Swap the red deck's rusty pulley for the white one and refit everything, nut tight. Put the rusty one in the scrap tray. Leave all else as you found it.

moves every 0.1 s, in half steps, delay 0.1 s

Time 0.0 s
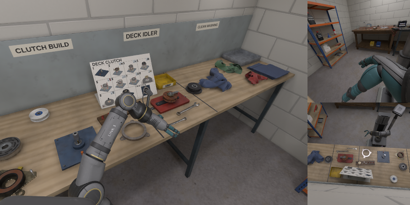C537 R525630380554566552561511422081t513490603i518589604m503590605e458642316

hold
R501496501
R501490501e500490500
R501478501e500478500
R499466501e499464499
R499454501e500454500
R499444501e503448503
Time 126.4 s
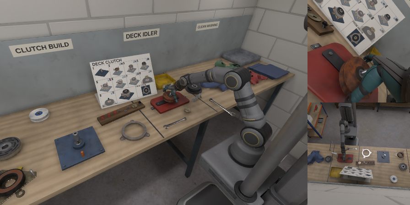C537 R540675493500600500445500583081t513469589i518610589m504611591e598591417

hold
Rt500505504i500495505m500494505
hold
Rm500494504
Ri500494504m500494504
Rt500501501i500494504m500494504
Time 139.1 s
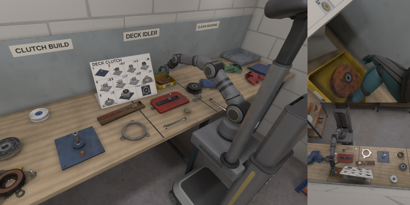C537 R532666556496600505445494583081t513473593i518606594m503606595e592605468

R551430432531500520500t500499497
R559422423535500525500
R562422420536500523500
R564422419536500523500
R562422420536502523500
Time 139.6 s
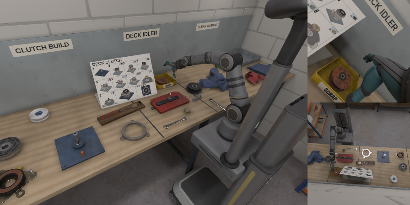C537 R541652544482595526448468579081t513469588i518610590m503611591e605585452

R558426425534502523500
R551434432531500520500
R538450444524498516500
R528464459517498512500
R516480479
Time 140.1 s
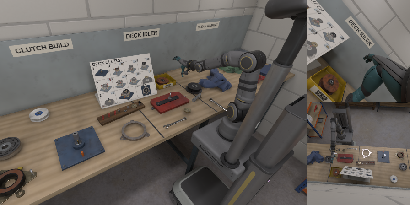C537 R551637531469583547455444569081t513469588i518610590m503611591e617577431

R509492492
hold
hold
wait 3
R499500504
R500502506
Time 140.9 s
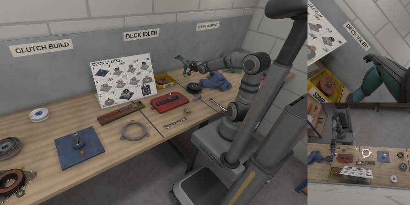C537 R554634527466579551457439566081t513469588i518610590m503611591e618576427

hold
hold
hold
hold
B500502500
B500506500
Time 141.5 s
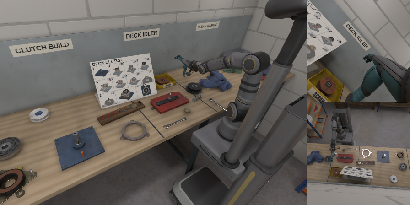C537 R554634527466579551457439566081t513469588i518610590m503611591e617577427

B500512500
B500518500
B500523500
B500529499
B500534499
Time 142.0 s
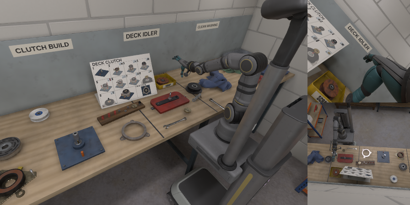C537 R548634523466579551457439566081t513469588i518610590m503611591e612577424

B500539499
B500544500
B500549500
B501554499
B501558499
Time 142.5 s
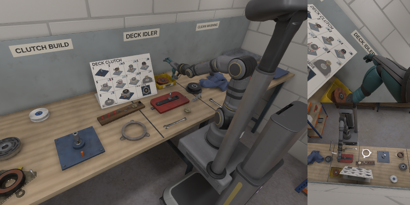C537 R531634512466579551457439566081t513469588i518610590m503611591e594577412

B500561499
B500565499
B500568499
B500571499
B500573499
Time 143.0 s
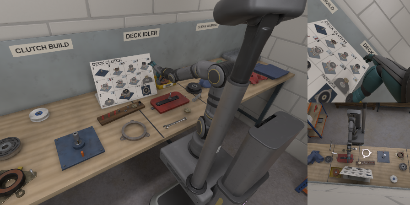C537 R505634495466579551457439566081t513469588i518610590m503611591e567577395

B501575499
B501576499
B500577499
B500578499
B500579499
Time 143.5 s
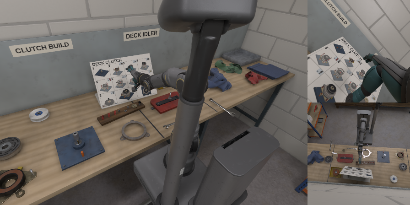C537 R472634475466579551457439566081t513469588i518610590m503611591e535577374

B501579499
B501578499
B500576499
B500575499
B500573499
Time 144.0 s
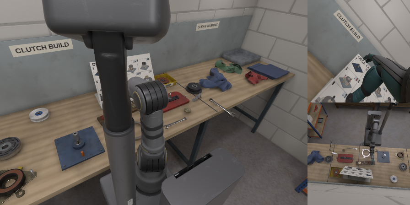C537 R438634453467579552458439567081t513469588i518610590m503611591e501577353

B501571499
B500568499
B500565499
B500561499
B501558499
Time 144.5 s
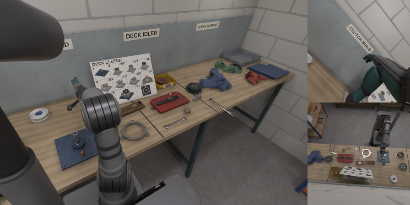C537 R408634434467579552458439567081t513469588i518610590m503611591e470577333

B501554499
B500549499
B500544499
B500539500
B500534500
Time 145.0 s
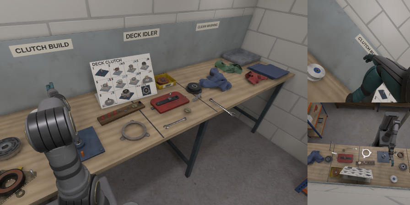C537 R386634420467579552458439567081t513469588i518610590m503611591e448577319

B500529500
B500524499
B500518500
B500512500
B500506500
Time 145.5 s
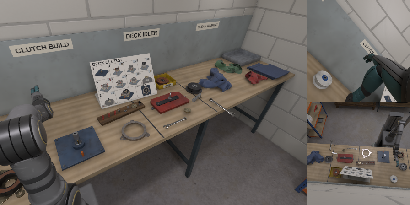C537 R374634413467579552458439567081t513469588i518610590m503611591e435577312

hold
hold
hold
hold
R486512514494500497500
